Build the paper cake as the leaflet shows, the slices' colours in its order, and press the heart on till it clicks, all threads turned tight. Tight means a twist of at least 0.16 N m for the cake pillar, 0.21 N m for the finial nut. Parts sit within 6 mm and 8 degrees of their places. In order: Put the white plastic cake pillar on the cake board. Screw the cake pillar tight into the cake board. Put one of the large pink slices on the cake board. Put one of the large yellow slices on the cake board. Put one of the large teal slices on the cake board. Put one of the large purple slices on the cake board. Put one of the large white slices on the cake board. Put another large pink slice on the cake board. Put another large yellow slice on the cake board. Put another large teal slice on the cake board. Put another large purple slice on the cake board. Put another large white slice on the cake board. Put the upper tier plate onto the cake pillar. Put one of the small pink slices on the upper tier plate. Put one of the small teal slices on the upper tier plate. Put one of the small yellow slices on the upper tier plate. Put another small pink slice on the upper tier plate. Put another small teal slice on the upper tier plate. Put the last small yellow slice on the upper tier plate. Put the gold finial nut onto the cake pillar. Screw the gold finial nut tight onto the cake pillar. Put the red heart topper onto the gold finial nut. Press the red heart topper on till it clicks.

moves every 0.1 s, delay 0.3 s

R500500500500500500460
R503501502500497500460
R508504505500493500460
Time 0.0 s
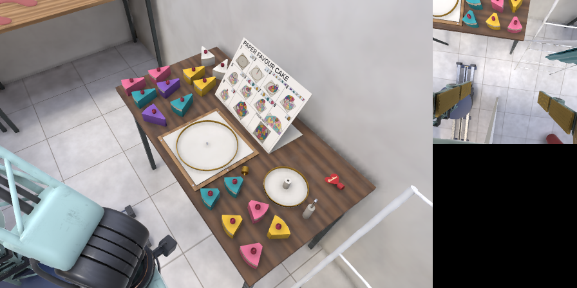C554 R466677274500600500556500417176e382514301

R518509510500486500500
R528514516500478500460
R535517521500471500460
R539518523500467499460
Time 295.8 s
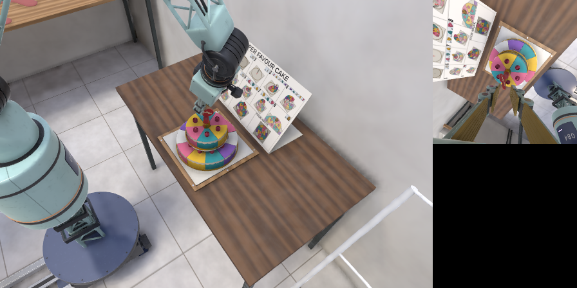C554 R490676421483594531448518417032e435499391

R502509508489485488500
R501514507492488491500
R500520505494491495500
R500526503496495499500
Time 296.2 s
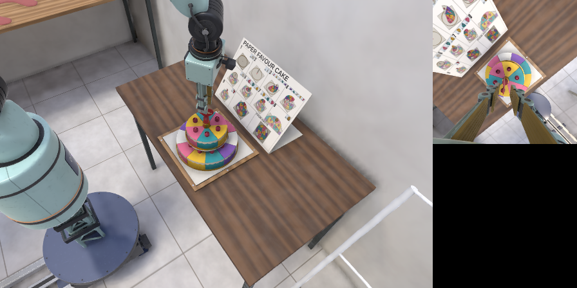C554 R491678424499600508474508404032e427496402

R500529501498498502500
R500527500499499503500
R500522500499500503500
R499514500
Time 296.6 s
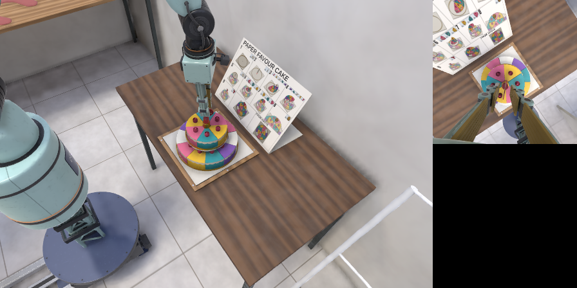C554 R492687426504600501486502401032e434501408

R500509500500500501489
R499504499500500500500
hold
hold
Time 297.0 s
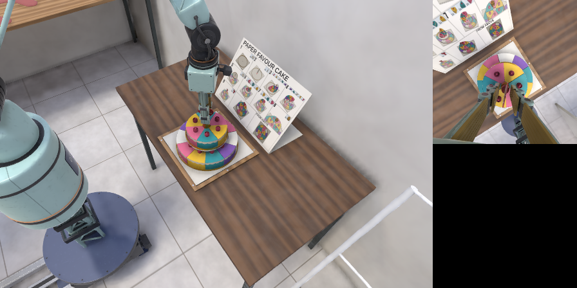C554 R492695425500600500486500401032e440506410

hold
R500500500500500500497
hold
hold
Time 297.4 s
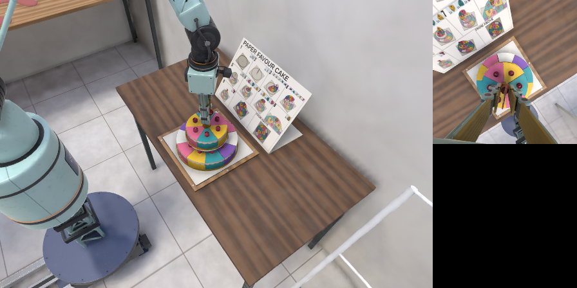C554 R491696425500600500486500401022e440506410

R500500500500500500496
R500500500500500500508
hold
hold
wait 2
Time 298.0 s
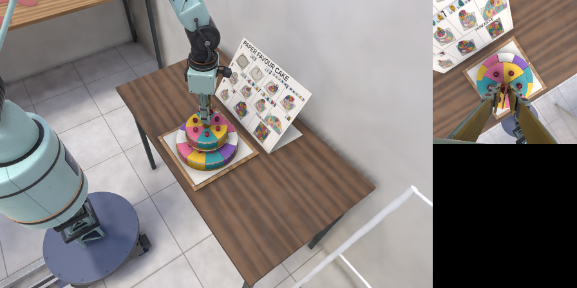C554 R491696425500600500486500401021e440506410

R500500500500507500500
R500500500500516500500
R500500500500526500500
R500500500500533500500
R500500500500536500500
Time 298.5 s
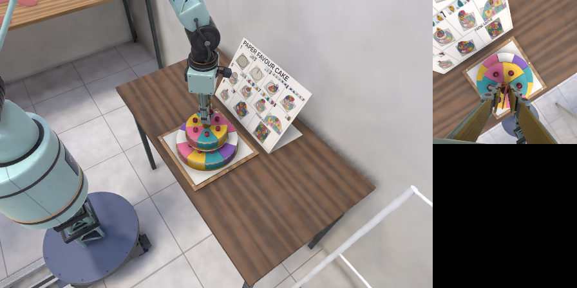C554 R491696425500600500479500402021e440506410

R500500500500534500500
R500500500500527500500
R500500500500518500500
R500500500500509500500
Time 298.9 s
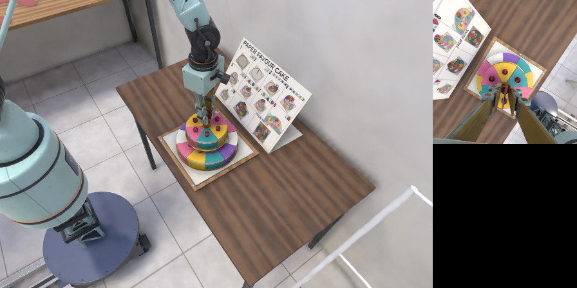C554 R491696425500600500436500423021e440506410

hold
hold
R500500500500500500510
R500500500500500500506
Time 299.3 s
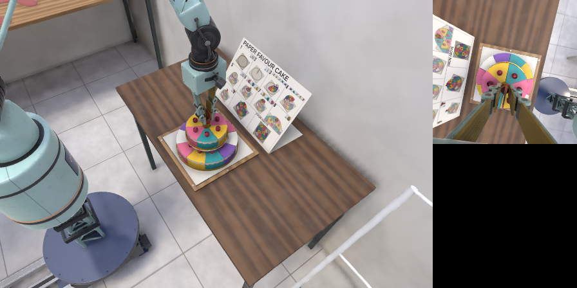C554 R491696425500600500420500440021e440506410

hold
hold
R500499500
R500496500500502500500
R500493500500503500500
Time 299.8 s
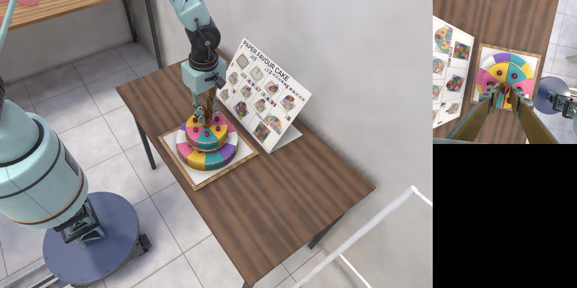C554 R492696425500600500420500440028e440506410

R500492500500504500500
R500493500500504500500
hold
R500498500
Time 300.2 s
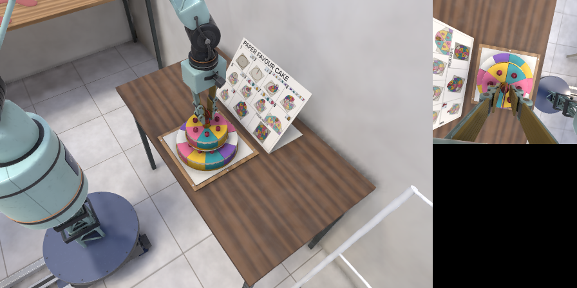C554 R491694425500600500418500442028e438504410

hold
R500500500500500500485
hold
hold
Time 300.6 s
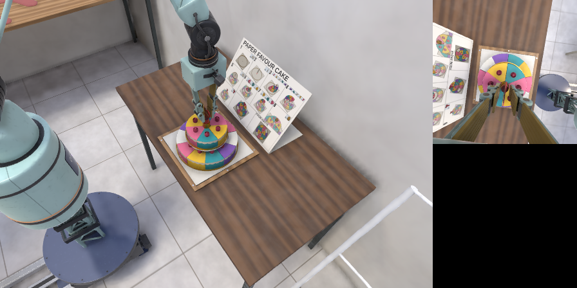C554 R491692425500600500417500445028e437504410

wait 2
R500501500
R500502500
R500503500
R500503500
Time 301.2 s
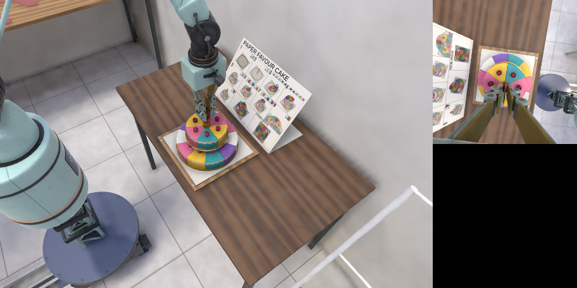C554 R491692425500600500417500445013e438504410

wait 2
R500503500
R500504500
R500506500
R500507500
R500508500
R500509500
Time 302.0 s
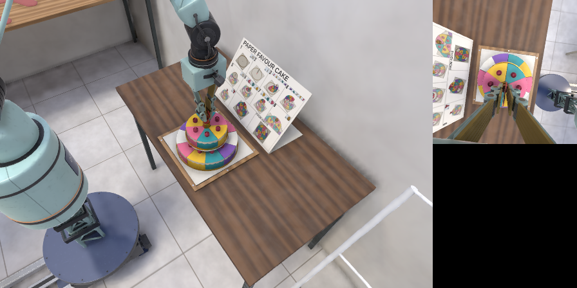C554 R492693425500600500417500445013e438504410

hold
hold
R500505500
R500503500
